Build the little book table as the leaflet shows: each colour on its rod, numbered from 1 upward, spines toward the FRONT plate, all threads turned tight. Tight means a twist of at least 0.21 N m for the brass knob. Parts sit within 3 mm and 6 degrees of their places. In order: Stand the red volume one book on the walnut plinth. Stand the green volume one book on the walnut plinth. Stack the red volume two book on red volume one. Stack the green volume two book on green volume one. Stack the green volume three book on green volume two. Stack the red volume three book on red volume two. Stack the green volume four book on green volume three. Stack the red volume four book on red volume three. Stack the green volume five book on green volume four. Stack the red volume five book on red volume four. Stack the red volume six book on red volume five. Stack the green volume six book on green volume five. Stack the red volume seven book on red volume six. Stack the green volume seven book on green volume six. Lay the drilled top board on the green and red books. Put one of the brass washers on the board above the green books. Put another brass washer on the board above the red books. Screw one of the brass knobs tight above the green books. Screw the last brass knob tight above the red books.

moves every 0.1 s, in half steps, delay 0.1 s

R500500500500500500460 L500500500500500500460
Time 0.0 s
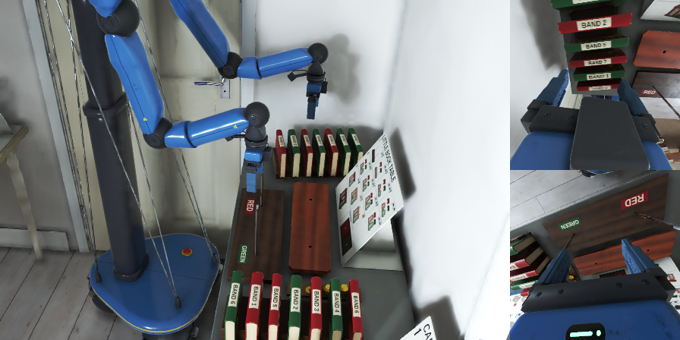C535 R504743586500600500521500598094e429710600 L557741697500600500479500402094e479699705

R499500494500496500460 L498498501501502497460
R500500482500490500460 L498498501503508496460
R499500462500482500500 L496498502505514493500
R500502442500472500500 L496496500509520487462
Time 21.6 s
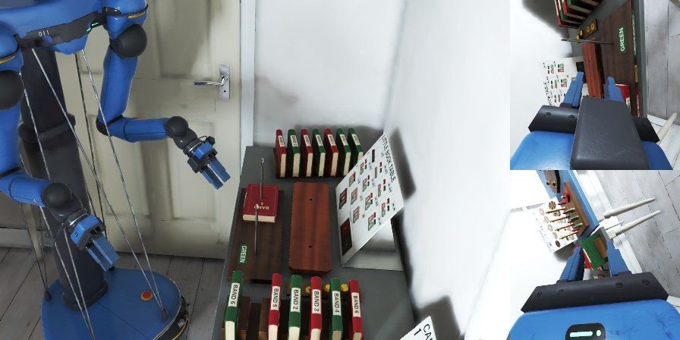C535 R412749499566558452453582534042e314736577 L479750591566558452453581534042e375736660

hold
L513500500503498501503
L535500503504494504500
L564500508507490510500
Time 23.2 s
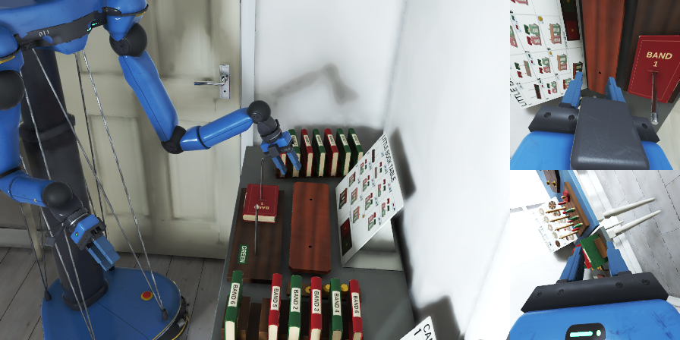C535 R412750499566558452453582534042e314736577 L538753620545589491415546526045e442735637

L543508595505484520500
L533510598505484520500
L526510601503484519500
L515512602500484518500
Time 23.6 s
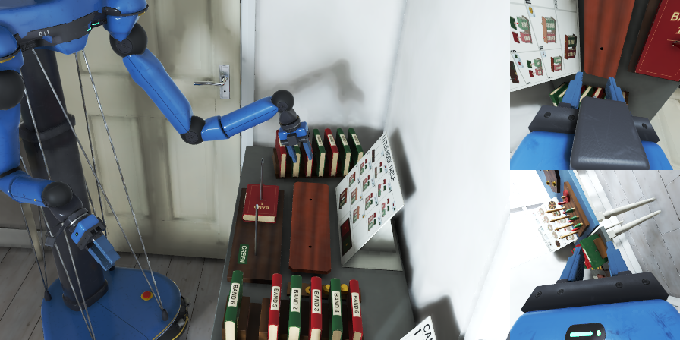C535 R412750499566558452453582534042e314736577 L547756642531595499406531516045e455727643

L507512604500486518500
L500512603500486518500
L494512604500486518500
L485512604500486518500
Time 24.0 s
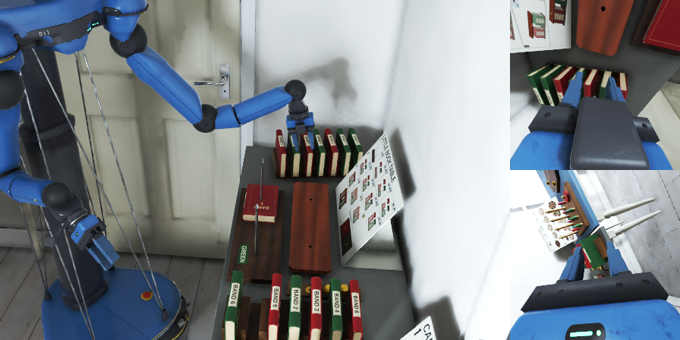C535 R412749499566558452453582534042e314736577 L548759665517598501402517505045e463721653

L479512602499486516500
L476514595498488514500
L474512587498490514500
L478508564498492510500
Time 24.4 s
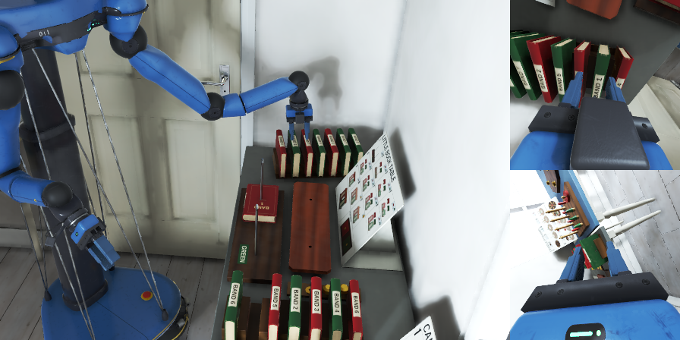C535 R412749499566558452453582534042e314736577 L543762687504600501400505495045e466715663

L487506540498494505500
L493502517
L497498504501500502500
hold
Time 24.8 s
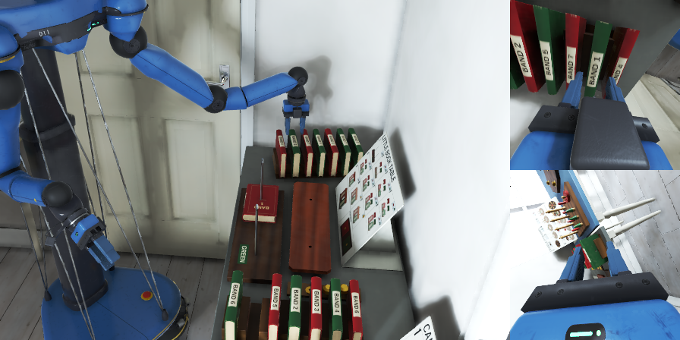C535 R412749499566558452453582534042e314736577 L541763695501600500400500492045e467714666

L500500500
L500504500
L501516502
L503530501
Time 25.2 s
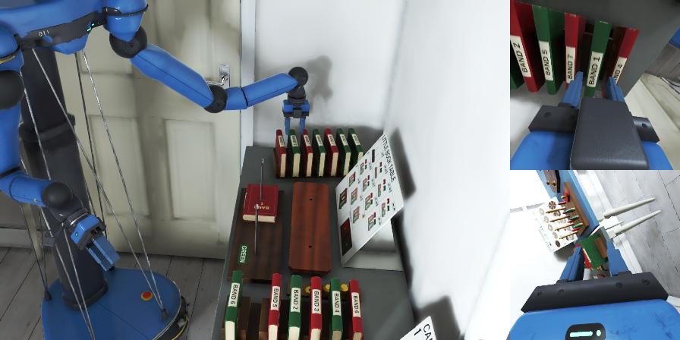C535 R412749499566558452453582534042e314736577 L541764695500600500400500492045e467713666

L503546501
L502556499
L502548499
L500532500
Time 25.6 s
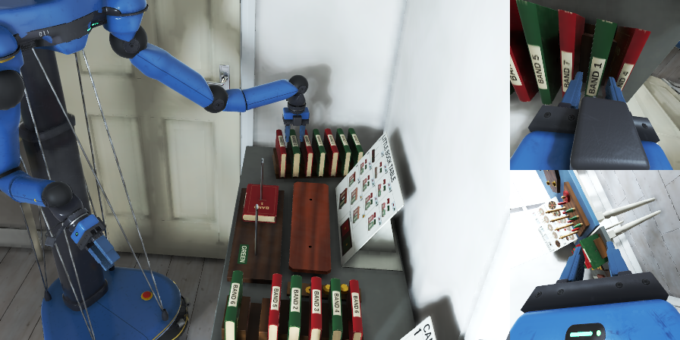C535 R412750499566558452453582534042e314736577 L541775695500600500400500492045e467713666

L500516500
hold
L500500500
L500500500500500500460
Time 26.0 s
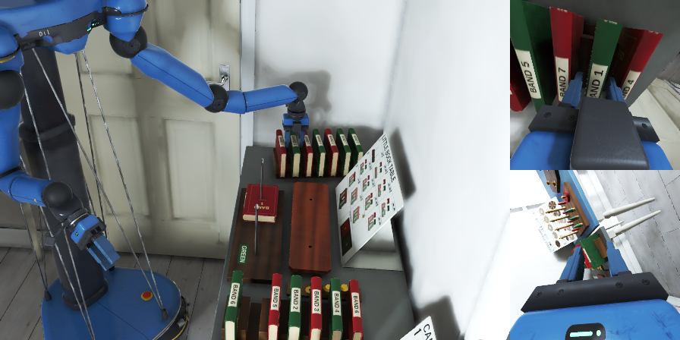C535 R412750499566558452453582534042e314736577 L541778695500600500400500492045e467713666

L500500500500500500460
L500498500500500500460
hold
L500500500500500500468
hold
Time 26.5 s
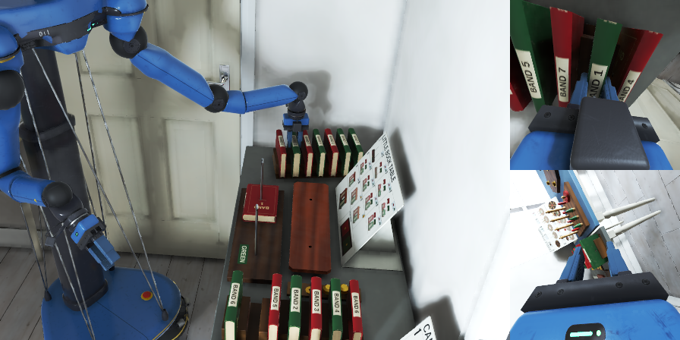C535 R412750499566558452453582534042e314736577 L542778695500600500400500492028e467713666

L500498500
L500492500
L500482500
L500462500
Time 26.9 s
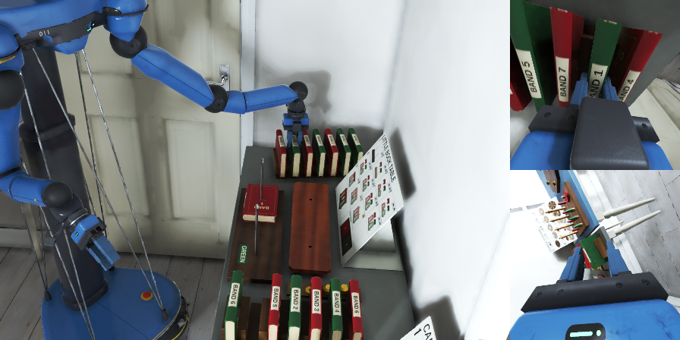C535 R412750499566558452453582534042e314736577 L542777695500600500400500492028e467713666

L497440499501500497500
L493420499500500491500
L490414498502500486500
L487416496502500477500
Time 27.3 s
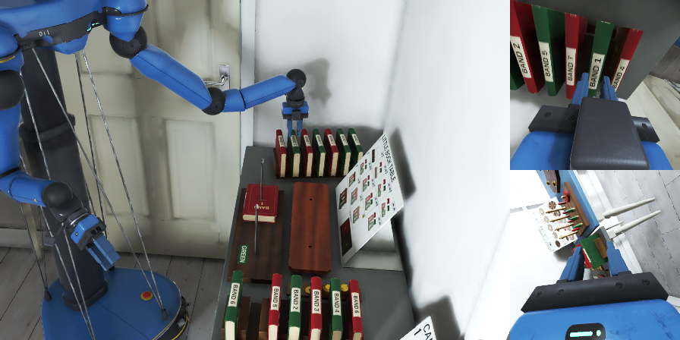C535 R412749499566558452453582534042e314736577 L541760695507600501401507492011e464717665

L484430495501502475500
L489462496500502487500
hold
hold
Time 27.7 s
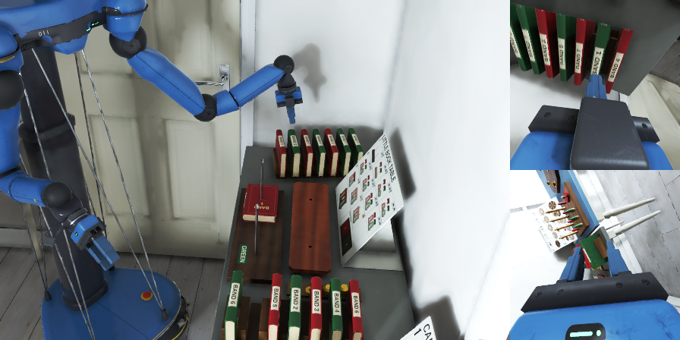C535 R412749499566558452453582534042e314736577 L538751694518598501402519493000e459721664

L505512502500500504540
L508524503498500510540
L511540504497500517540
L513550504500500522540
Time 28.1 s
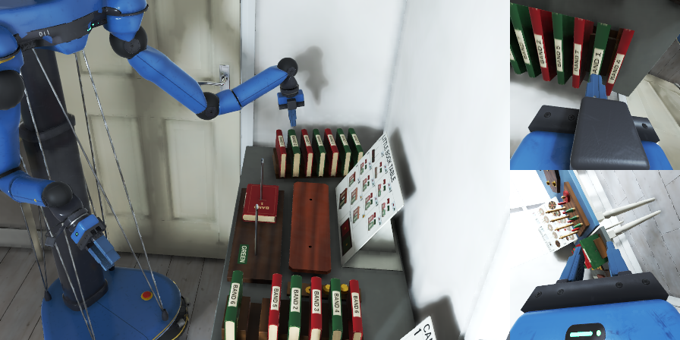C535 R412749499566558452453582534042e314736577 L540756694511599500401511493000e462718665

L513544503501500520540
L507530501499500512535
L500514500498500505500
hold
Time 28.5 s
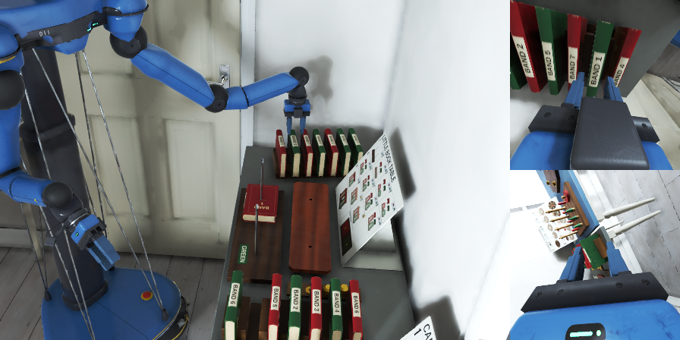C535 R412750499566558452453582534042e314736577 L542764695500600500400500493046e468713666

hold
L500498500
L500502500
L500516500
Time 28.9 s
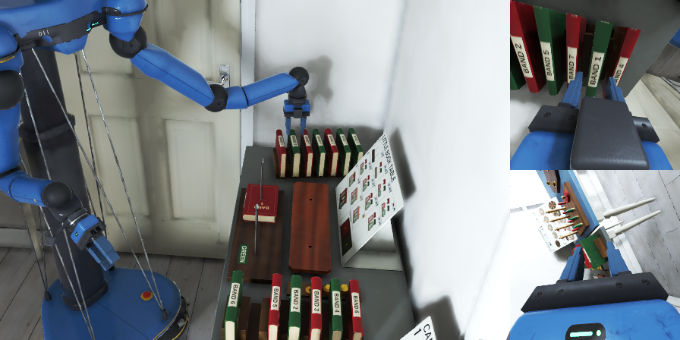C535 R412749499566558452453582534042e314736577 L542763695500600500400500493046e467713666

L500530500502498499500
L499546498
L497554499
L498546501
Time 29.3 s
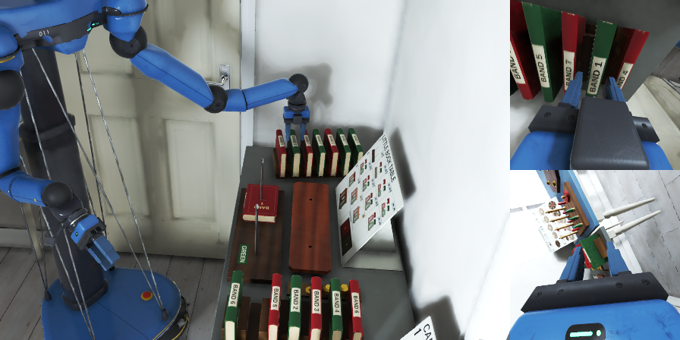C535 R412750499566558452453582534042e314736577 L541774695500600500400500492046e467714666

L500530500
L500516500
L500506500
hold
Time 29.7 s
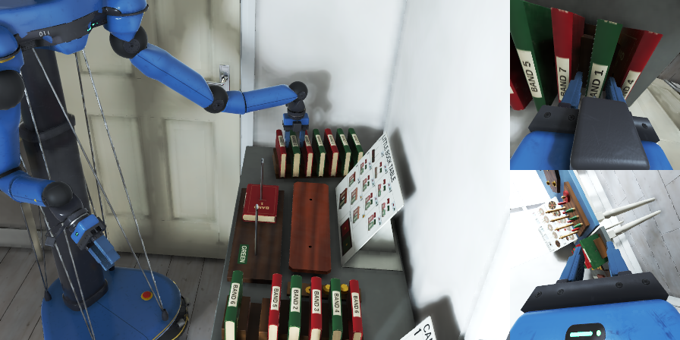C535 R412749499566558452453582534042e314736577 L542778695500600501400500492046e467713666

hold
L500500500500500500460
L500500500500500500460
L500498500500500500460
L500498500500500500463
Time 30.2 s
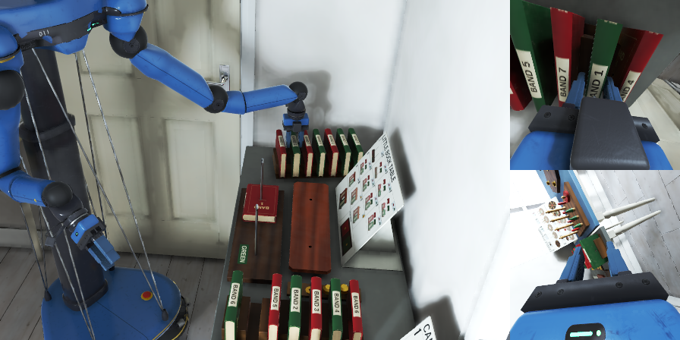C535 R412750499566558452453582534042e314736577 L542778695500600501400500492028e467713666

hold
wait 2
L500492500
L500482500
L500462500
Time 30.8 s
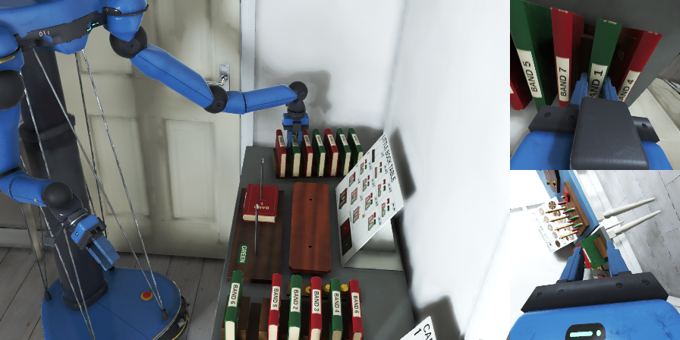C535 R412750499566558452453582534042e314736577 L542776695500600500400500492028e467714666

L497440499501500497500
L495420498501500493500
L490410498502500486500
L485410496502500477500
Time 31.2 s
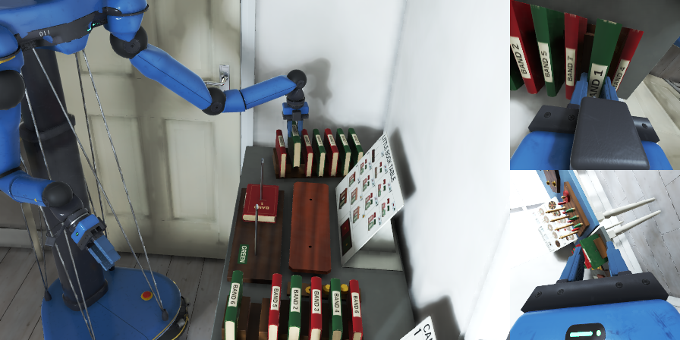C535 R412749499566558452453582534042e314736577 L541761694506600501401506492028e464717665

L481416489501500470500
L479432470502502468500
L476452447502502468500
L474470421500502469500
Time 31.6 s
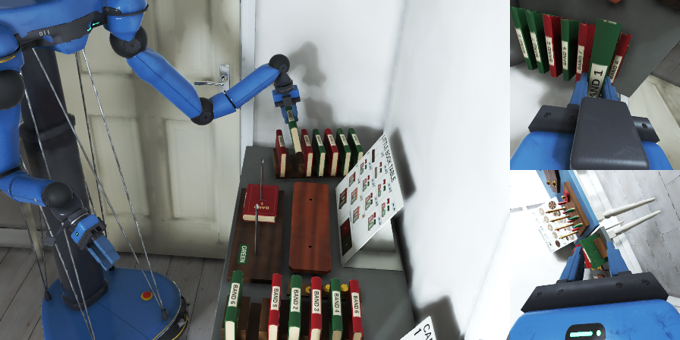C535 R412749499566558451453582534042e314736577 L536746688530595503405530493028e452727660

L473480406499504471500
L472484400499504471500
L472486400499504471500
L472488400499504471500
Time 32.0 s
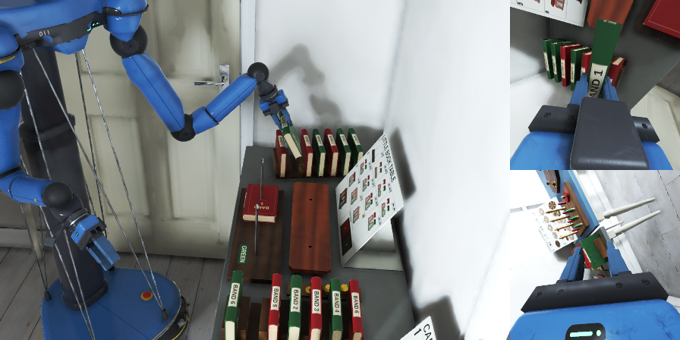C535 R412750499566558452453582534042e314736577 L530742666550586501414550495028e436737649

L471488402499504471500
L471490401501504470500
L471490401501502470500
L470490399499504471500
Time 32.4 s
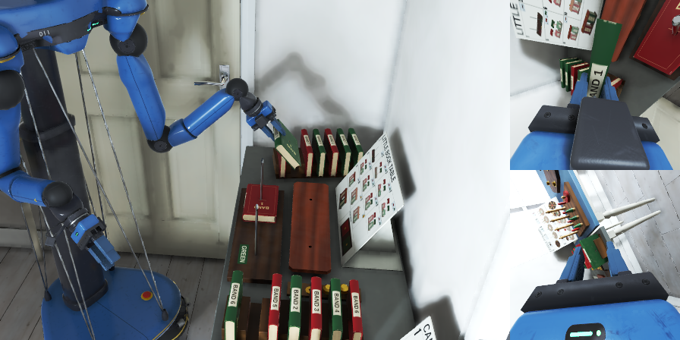C535 R412750499566558452453582534042e314736577 L523741644568573501427568497028e417742642

L470492399499504471500
L471494401499504471500
L471494401499504471500
L471494401499504471500
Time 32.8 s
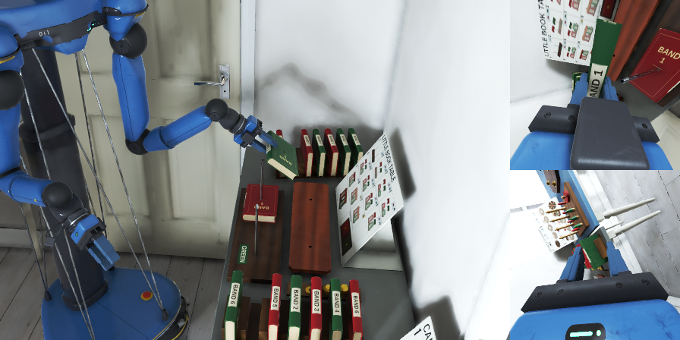C535 R412750499566558452453582534042e314736577 L517739622582557499443582498028e400743643

L469496402499506471500
L469498402499506471500
L468500400501504470500
L469502402501504470500
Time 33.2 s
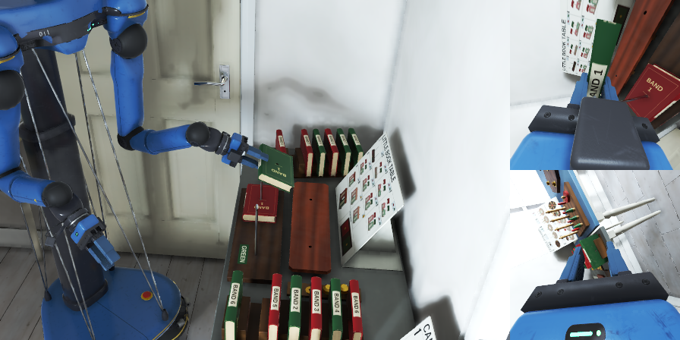C535 R412750499566558452453582534042e314736577 L509739597594534497466594500028e396742649

L471502401499504471500
L471502401499504471500
L467502402499504471500
L469502406499504471500
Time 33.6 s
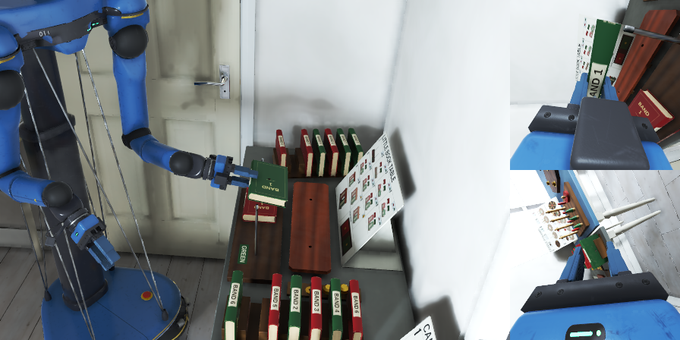C535 R412750499566558452453582534042e314736577 L503740578599516495484599500028e401742647

L471502414500504473500
L479502435501504479500
L487500460501502488500
L494498483499500494500
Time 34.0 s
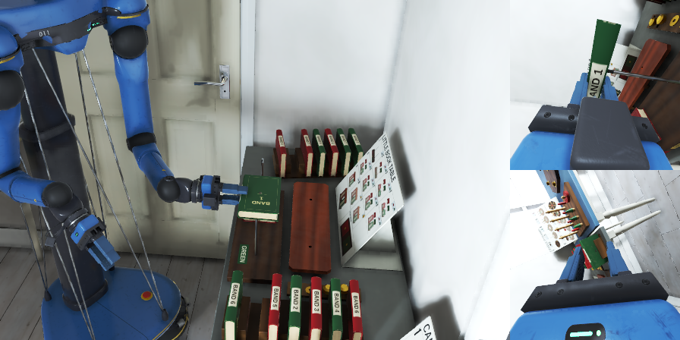C535 R412750499566558452453582534042e314736577 L498741563600501493499600501028e405743640

hold
hold
hold
hold
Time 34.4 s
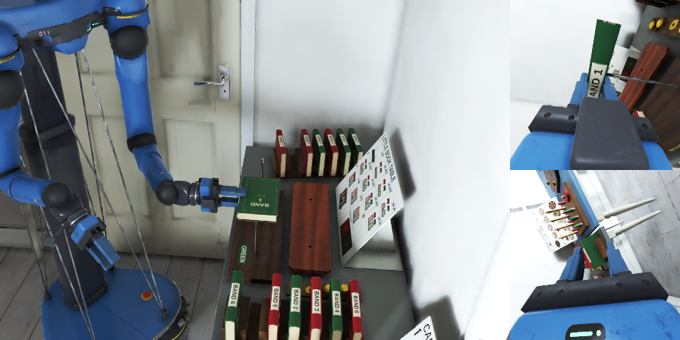C535 R412750499566558452453582534042e314736577 L497741562600500493500600500028e406743639

hold
L501496502501500497500
hold
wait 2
L491498500499500498500
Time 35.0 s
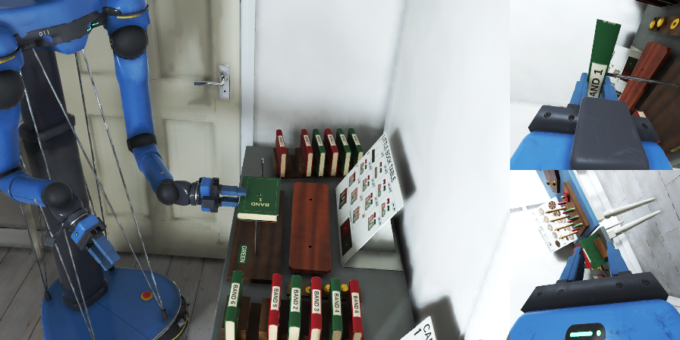C535 R412750499566558452453582534042e314736577 L498741562600500493500600501028e406743639

L486500498496500497500
L490502498
L496504500
L498502501
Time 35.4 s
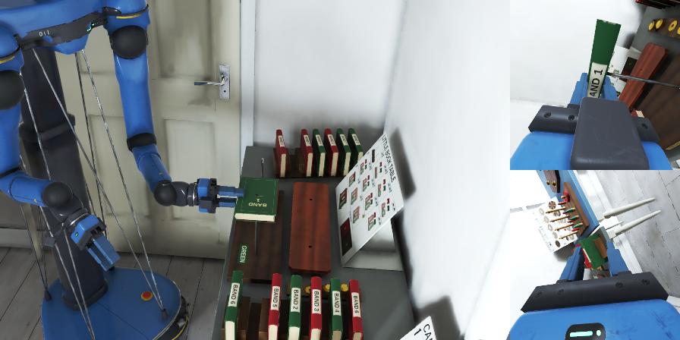C535 R412750499566558452453582534042e314736577 L496742562600500493500600499028e405743640

L501504502
L501506502
L498510501
L498514501
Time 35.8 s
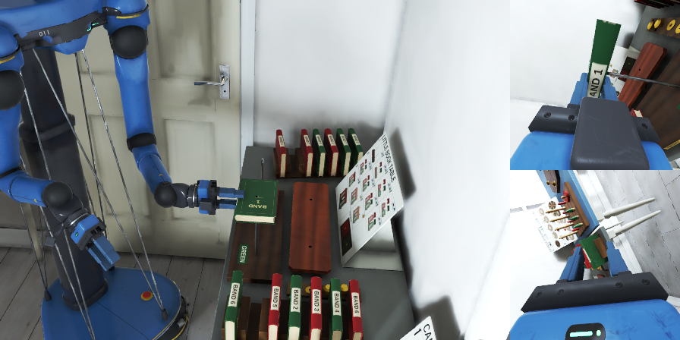C535 R412750499566558452453582534042e314736577 L496744562600500493500600499028e405743640

L500514500
L500508500
hold
hold
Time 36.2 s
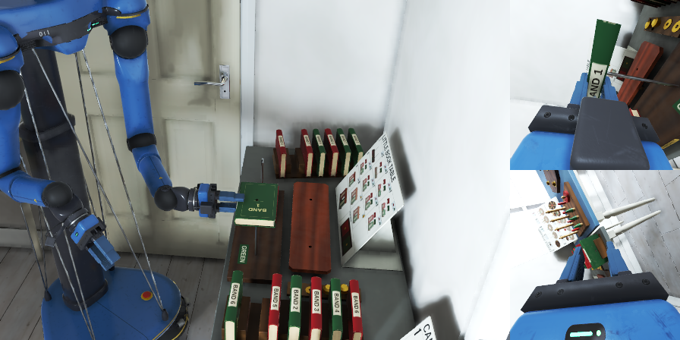C535 R412750499566558452453582534042e314736577 L496746562600500493500600499028e405743640

hold
hold
L498514501
L500534500
L500554500
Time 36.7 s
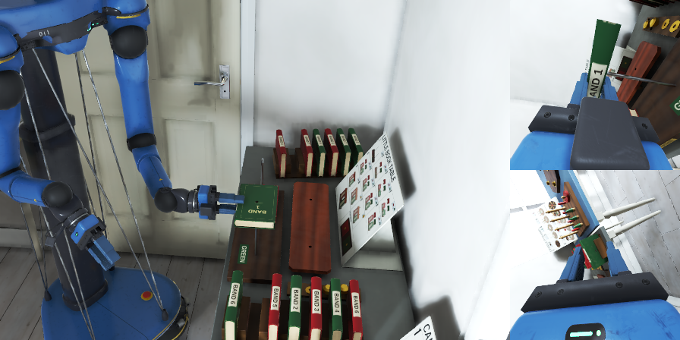C535 R412750499566558452453582534042e314736577 L496750562600499492501600499028e405743640

L500570500
L498580501
L498580501
L500580500
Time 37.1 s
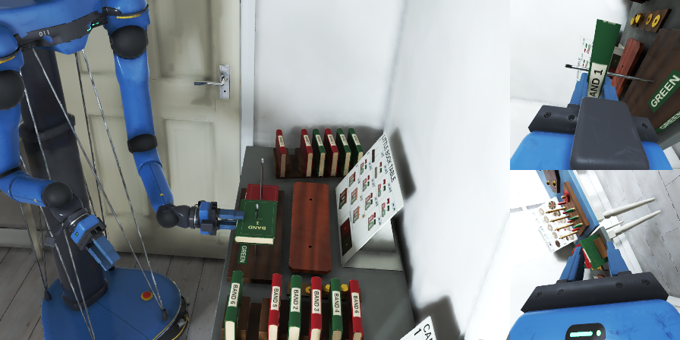C535 R412750499566558452453582534042e314736577 L496768562600499493501600499028e407742636

L500578500
L498574501
L498566501
L500544500
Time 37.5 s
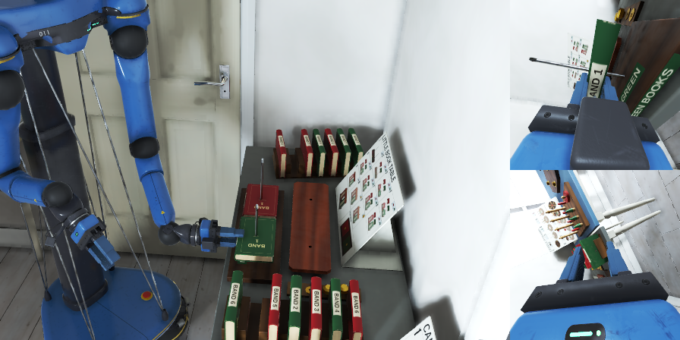C535 R412750499566558452453582534042e314736577 L496786562600499492501600499028e410741628

L500524500501500502510
L498508501501500502506
L498500501
hold
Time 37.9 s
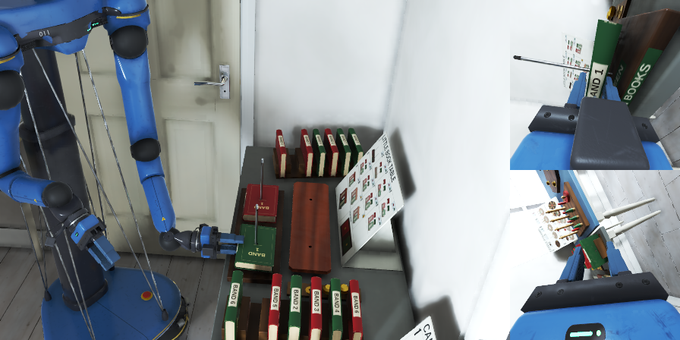C535 R412750499566558452453582534042e314736577 L496788562600500492500600500038e411741626

hold
L498500501
L496498500
L485500501
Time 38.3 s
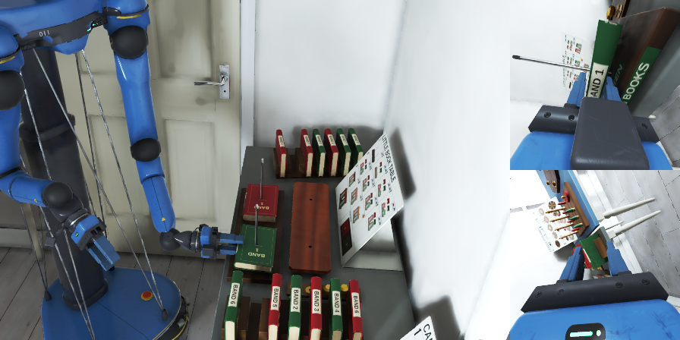C535 R412750499566558452453582534042e314736577 L496789562600500493500600500034e411741626

L472502503
L466502504
L468502503
L474496502
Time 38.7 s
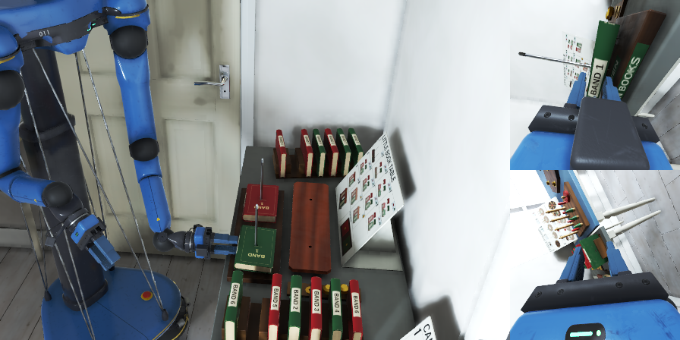C535 R412749499566558452453582534042e314736577 L489789562600500492500600500034e409741628

L480490505500500500509
L487478513501500506500
L496462522502500513500
L516446537503502519500
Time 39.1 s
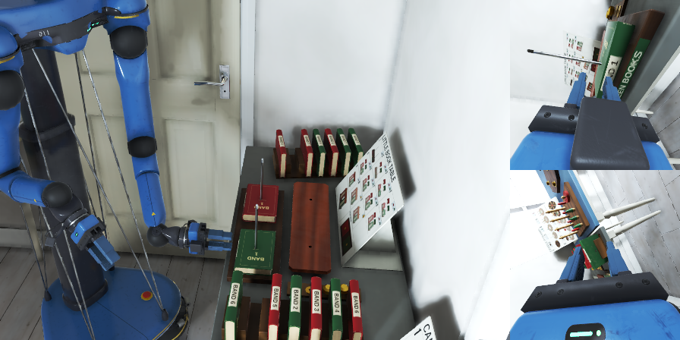C535 R412750499566558452453582534042e314736577 L486784565600505492495600500038e406743636

L533438548504502525500
L543434555504502530500
L549434554504502530500
L550436555504502531500
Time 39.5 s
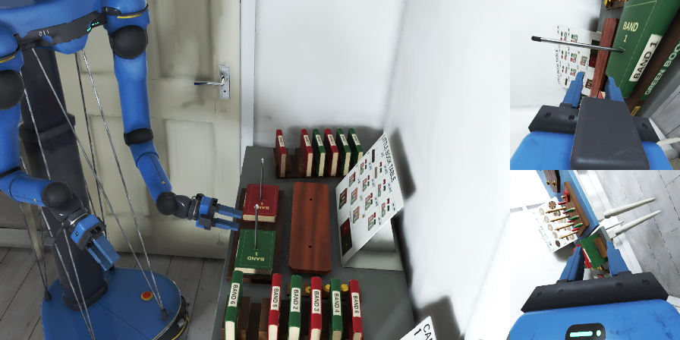C535 R412749499566558452453582534042e314736577 L495770577596527491473596503043e399742650

L551440557504502531500
L553446561505502533500
L554452563506502535500
L553458561506502535500
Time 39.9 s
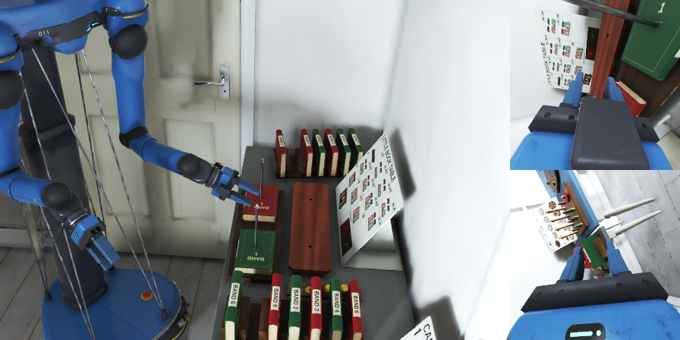C535 R412749499566558452453582534042e314736577 L507758591585551491449586507043e398742647

L553466561506504535500
L551474562504504536500
L551478562504502536500
L552484564506502535500
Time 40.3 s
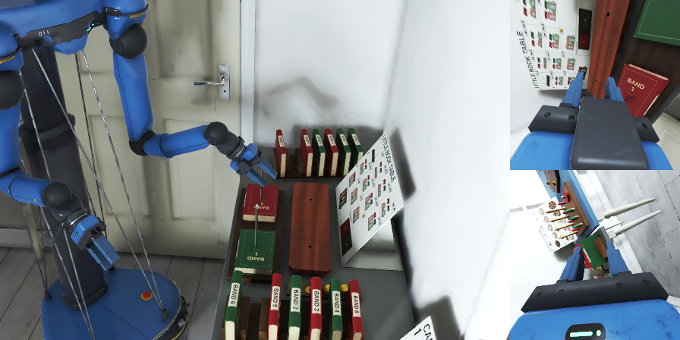C535 R412750499566558452453582534042e314736577 L519752604568572491428569512043e412742638

L552492564507502537500
L550498564505502538500
L550504564504502536500
L550512564506500535500
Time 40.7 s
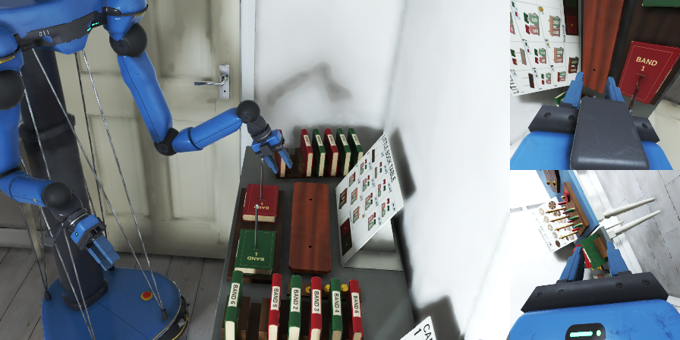C535 R412750499566558452453582534042e314736577 L532752620542590494411543517043e435737636

L550516564506500535500
L550522564506502535500
L547528564506502535500
L546534562505502533500
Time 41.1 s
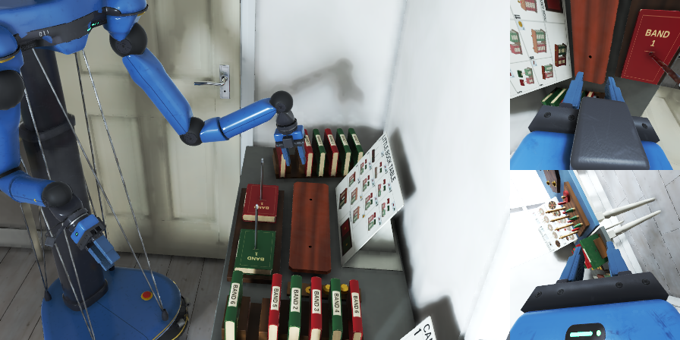C535 R412750499566558452453582534042e314736577 L543757635516599497403516519043e455727639

L544534556504502531500
L530526543504502522500
L518516527503500514500
L508508512
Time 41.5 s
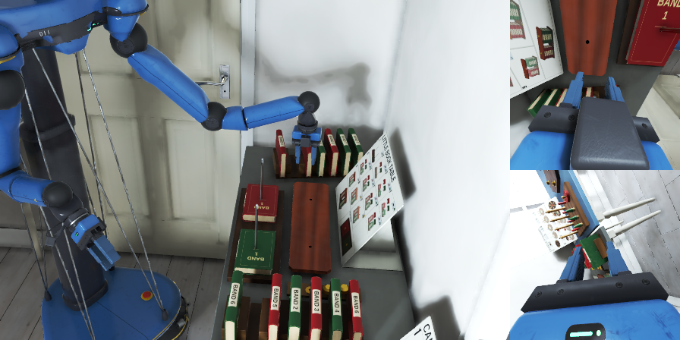C535 R412750499566558452453582534042e314736577 L549763643500600499402500520043e469716642

hold
hold
hold
hold
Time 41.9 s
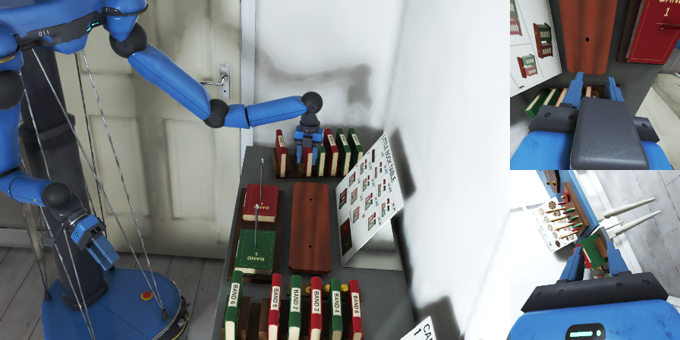C535 R412750499566558452453582534042e314736577 L549763643500600500402500520043e470715642

hold
L501502497
hold
hold
L500500500
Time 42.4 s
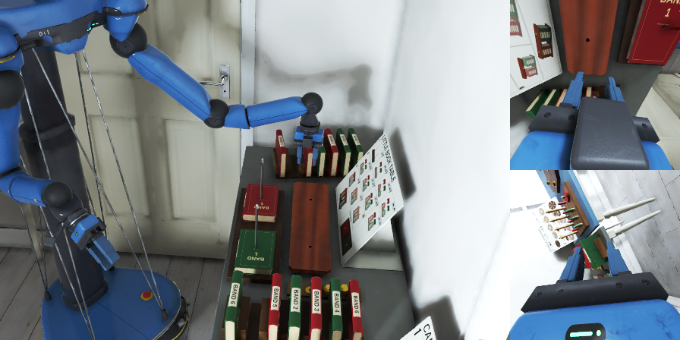C535 R412750499566558452453582534042e314736577 L549763643500600500402500520043e470715642

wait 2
B502501502
B506504507
B513508514
B520513520
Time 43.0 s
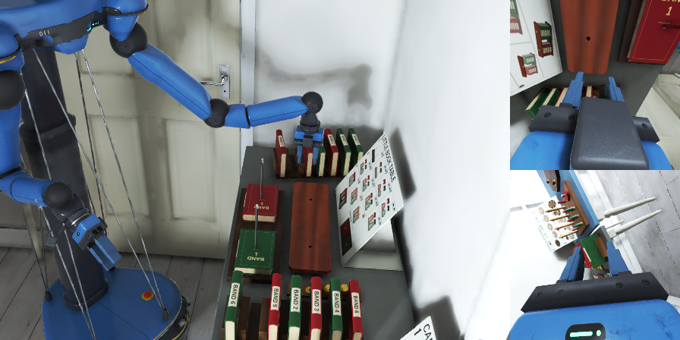C535 R417749500567557453453582533042e318736576 L551762647501600500402501518043e472715645

B526517526
B530520532
B533522535
B534523536
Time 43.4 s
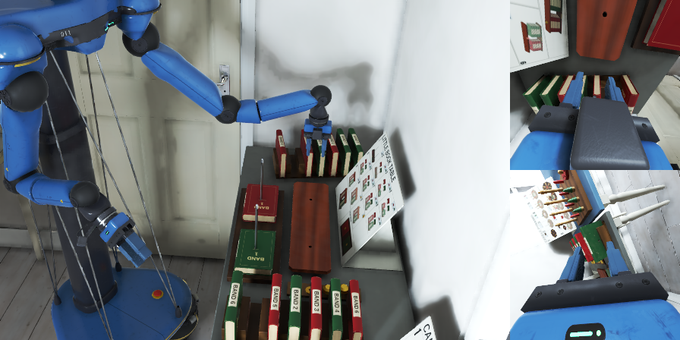C535 R440750505570558459450582529042e337736572 L562763662500600500400500510043e484715655

B534523537
B533522536
B531520534
B527518530
